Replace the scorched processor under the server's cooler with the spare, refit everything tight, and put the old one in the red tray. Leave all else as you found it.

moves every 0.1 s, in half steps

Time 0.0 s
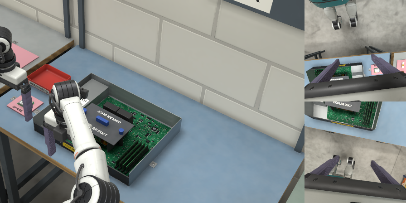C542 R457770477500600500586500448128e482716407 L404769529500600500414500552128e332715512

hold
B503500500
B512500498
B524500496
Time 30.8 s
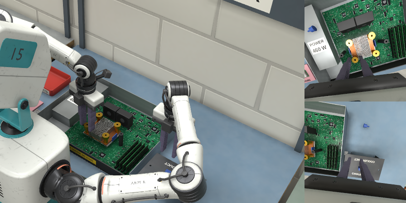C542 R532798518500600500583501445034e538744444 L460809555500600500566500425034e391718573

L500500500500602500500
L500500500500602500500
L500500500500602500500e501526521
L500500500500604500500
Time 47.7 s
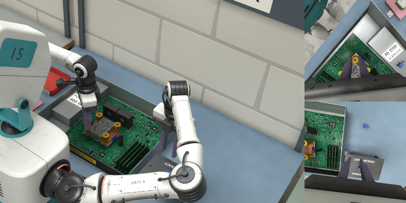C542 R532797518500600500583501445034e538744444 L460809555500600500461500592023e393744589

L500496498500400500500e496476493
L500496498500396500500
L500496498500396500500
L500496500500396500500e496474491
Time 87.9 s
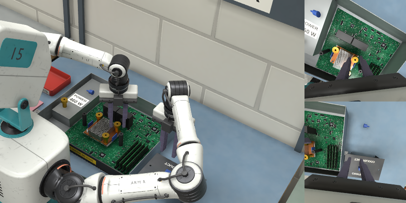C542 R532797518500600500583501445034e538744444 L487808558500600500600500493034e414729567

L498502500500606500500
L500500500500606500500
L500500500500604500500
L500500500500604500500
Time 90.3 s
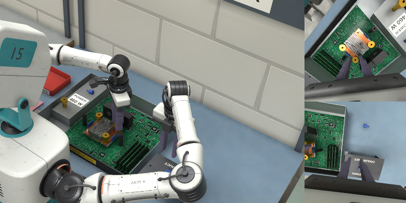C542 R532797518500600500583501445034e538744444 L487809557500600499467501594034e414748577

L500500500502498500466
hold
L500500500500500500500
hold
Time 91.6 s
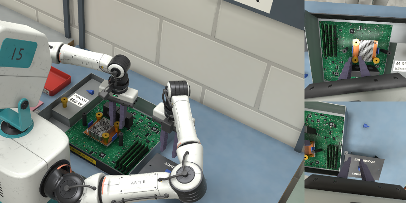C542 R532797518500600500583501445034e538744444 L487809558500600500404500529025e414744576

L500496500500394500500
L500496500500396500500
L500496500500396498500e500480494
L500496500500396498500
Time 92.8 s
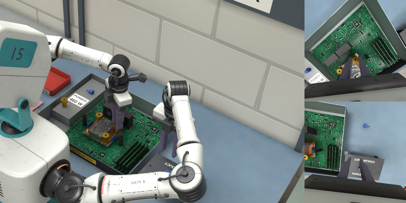C542 R532797518500600500583501445034e538744444 L487808558500600500553500415024e414734571

L500496498500394500500
L500496498500394500500
L500494498500396500500e501472480
L500494498500396500500
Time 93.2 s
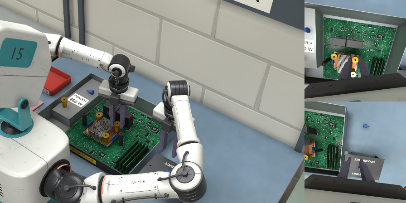C542 R532797518500600500583501445034e538744444 L487808558500600500598500480024e414729568

L500492498502396500500
L500492498500396500500
L500490498500396500500
L500490500500402500500
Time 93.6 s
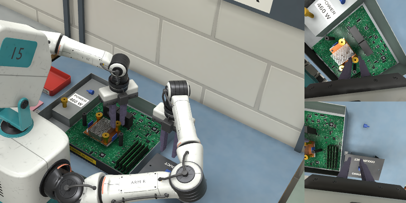C542 R532797518500600500583501445034e538744444 L487807557500600500583500556024e414725563

L500498500500440500500
L498500500500480500500
hold
hold
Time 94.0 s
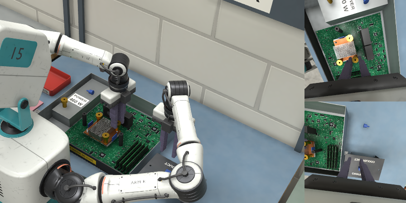C542 R532797518500600500583501445034e538744444 L487807557500600500564500577024e414723562

L500486500500516500500
L500472500500532500500
L500464502500538500500
L497464505500538500500
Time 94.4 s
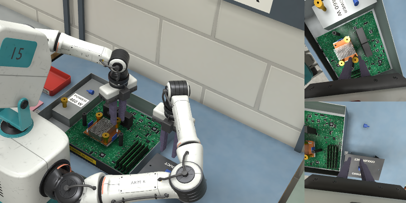C542 R532797518500600500583501445034e538744444 L487802557500600500578500562023e413723562

L476470521500536500500
L455478538500536500500
L439488552500536500500
L433498561500536502500
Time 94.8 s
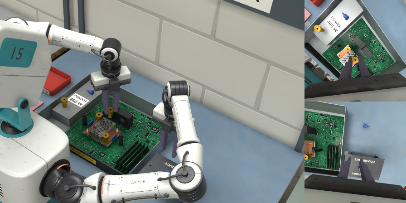C542 R532797518499600500583501445034e538744444 L478797565500600500592500538023e403720569

L430500565500536502500
L428500562500538500500
L428500562500538500500e430502532
L428500562501536502500e433504526
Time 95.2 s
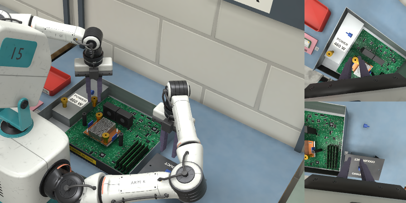C542 R532798518499600500583501445034e538744444 L463797580501600499600499510023e387721578

L428498562501536502500
L431500561500536500500
L441510551500536500500
L457518539501536502500
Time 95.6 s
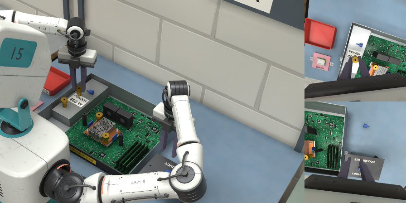C542 R532797518500600500583501445034e538744444 L448798593501600500598499482023e373725585

L479520519501538502500
L495516505500538500500
L500516500500536500500
L500516500500536500500
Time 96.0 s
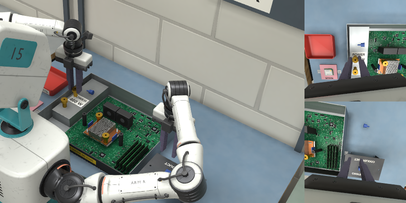C542 R532797518500600500583501444034e538744444 L445802595500600500589500455023e370729587

L500514500500536500500
L500510500500534500500
L500506500500520500500
hold
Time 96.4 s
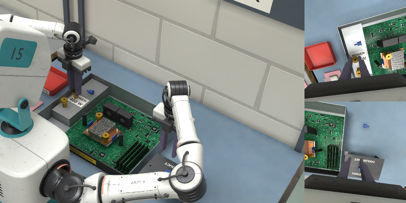C542 R532797518500600500583501445034e538744444 L445804595500600500576500435023e370731588

hold
L500502500500500500511
hold
hold
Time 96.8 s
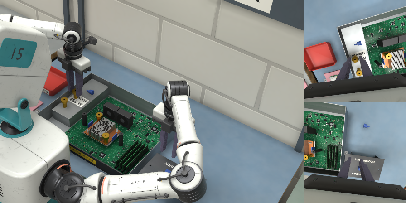C542 R532797518500600500583501445034e538744444 L445804595500600500576500435034e370731588

hold
hold
hold
L500486500500542500500e500496498
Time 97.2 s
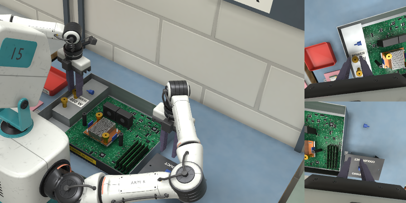C542 R532797518500600500583501445034e538744444 L445804595500600500573500432034e370731588

L503472495500586500500e502498499
L520476472500600500500
L535490445500602500500
L545498431500602500500
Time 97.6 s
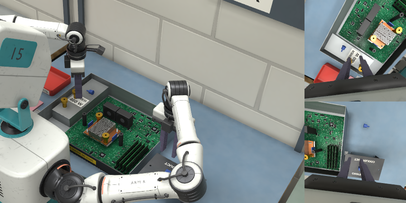C542 R532797518500600500583501445034e538744444 L450800587500600500505500400034e374732588

L548500428500600500500
L546502427500600502500e554504491
L546502427500602500500e557502488
L548500426498602500500e557508486
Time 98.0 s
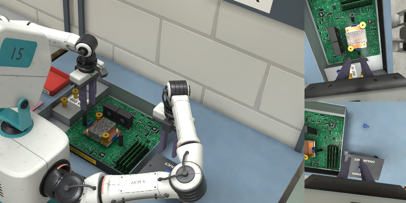C542 R532797518500600500583500445034e538744444 L461800570500600501433500426034e386733586

L548500426498600500500e560512484
L548500428498600500500e563514481
L548500428500600500500e562512477
L548502428500600500500
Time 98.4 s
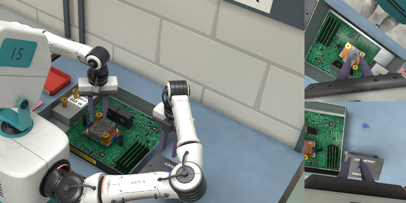C542 R532797518500600500583500445034e538744444 L471800554499600501400499494034e400735582

L545504429500600500500
L534522447498602500500
L523538469498602500500
L510536486500600500500
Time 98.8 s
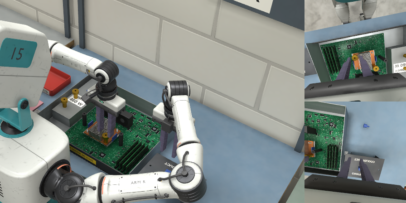C542 R532797518500600500583500445034e538744444 L478806544499600500425499566034e411742577

L503522495500600498500e505522505
L500516500499602498500e500516506
L500514502500594500500
L500510502500558500500
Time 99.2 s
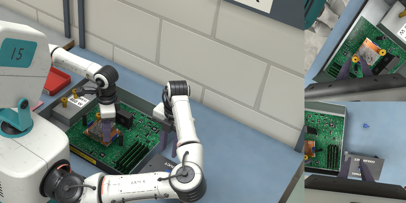C542 R532798518500600500583501445034e538744444 L478809543500600500487500599034e412747579

hold
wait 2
L500500500500500500466
hold
hold
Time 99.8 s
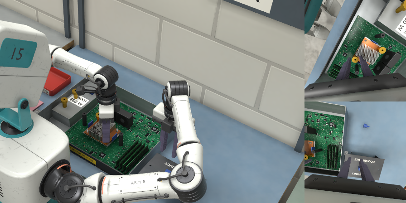C542 R532797518500600500583501445034e538744444 L478810543500600500490500600034e411747579

hold
hold
hold
L500498498500476500500
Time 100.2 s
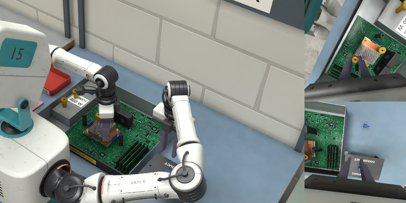C542 R532797518500600500583501445034e538744444 L478810544500600500488500599025e411747579

L500498498500432500500
L500496498500404500500
L500496498500396500500
L500496498500394500500
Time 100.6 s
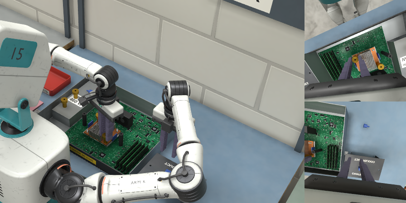C542 R532797518500600500583501445034e538744444 L478810544500600500426500567025e411745578

L500494498500394500500
L500494498500396500500e496472491
L500494498500396500500
L500494498500396500500
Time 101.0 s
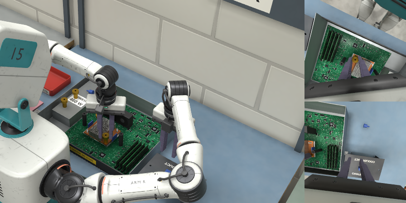C542 R532797518500600500583501445034e538744444 L478810544500600500400500493025e410740577

L501494496500396500500
L503494497500394500500
L503494497500394498500
L502494499500396498500e495472488
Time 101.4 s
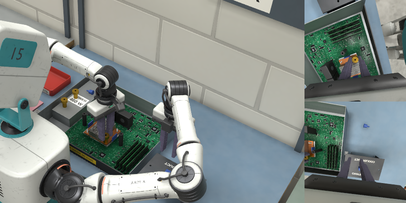C542 R532797518500600500583501445034e538744444 L477809544499600500436500423025e410736575

L502494499500396498500
L502494499500396498500
L502494499500396498500
L502494499500394498500e497468481
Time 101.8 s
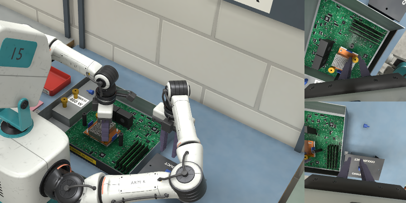C542 R532797518500600500583501445034e538744444 L477809543499600500511500401025e409731573

L502494499500394498500
L502494499502396499500
L502494499502396499500
L502494500502396500500
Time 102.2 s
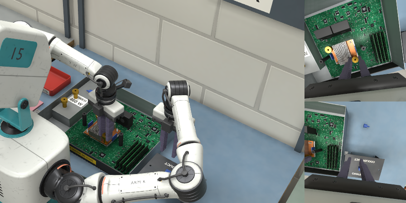C542 R532797518500600500583501445034e538744444 L477809543500600500579500439025e409725568

L502494500500396500500e500468469
L502494500500394500500
L502494500502394500500
L502494500502396500500
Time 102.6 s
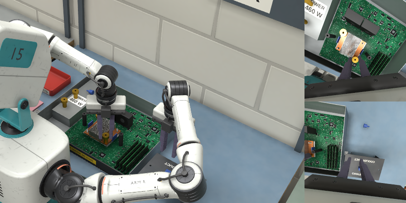C542 R532797518500600500583501445034e538744444 L478809543500600500599500516025e409718562

L502494500502396500500
L500494500502420500500
L500494500502462500500
hold
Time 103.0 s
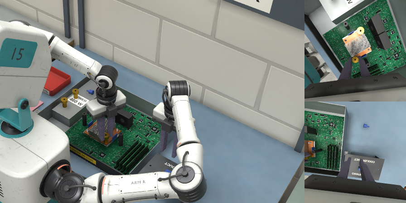C542 R532797518500600500583501445034e538744444 L478809543499600500581500559025e409714556

hold
L500496500500500498510
L500498500500508498500
L498500500500546500500
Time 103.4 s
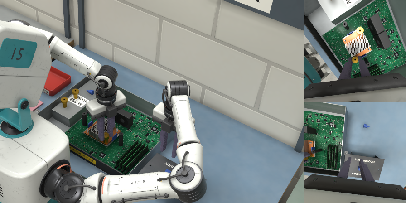C542 R532797518500600500583501445034e538744444 L478809543500600500585500553025e409714556

L498500500500584500500
L498500500500602500500
L500502500500604500500
L500502500500604500500
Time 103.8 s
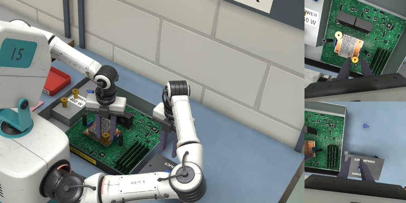C542 R532797518500600500583501445034e538744444 L478809543500600500598500479035e408720564

L500500500500604500500
L498500500500604500500e503522521
L500500500500604500500
L500500500502604500500
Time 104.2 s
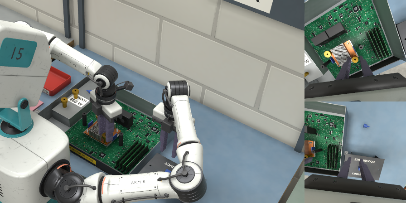C542 R532797518500600500583501445034e538744444 L478809543500600500552500415035e409725569

L500502500500604500500
L500500500500604500500
L500500500500604500500
L500500500500606502500
